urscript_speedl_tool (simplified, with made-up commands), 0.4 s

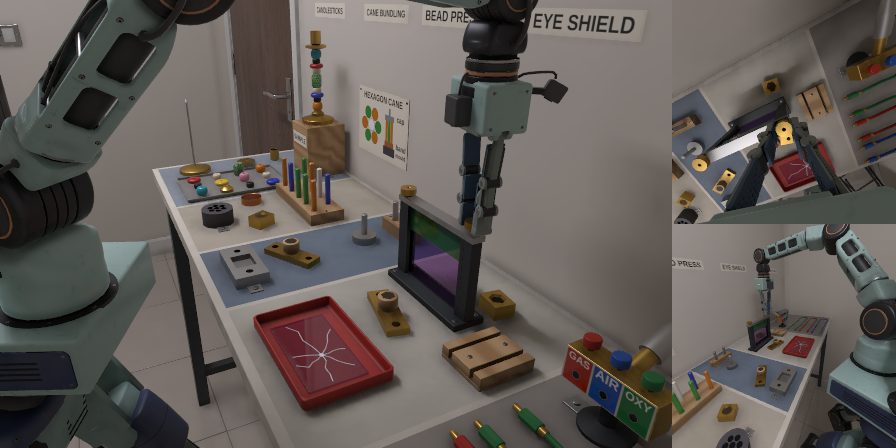R 188 280 641, 0 100 0, 26 0 -97, 25. Base. Camera 461, -1 41 91, 100 1 0

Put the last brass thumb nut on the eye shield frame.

speedl(in_tool([0.000, 0.000, 0.012, 0.00, 0.01, 0.38]), a=5)
rq_move(255)
set_base([0.000, 0.000, 0.000])
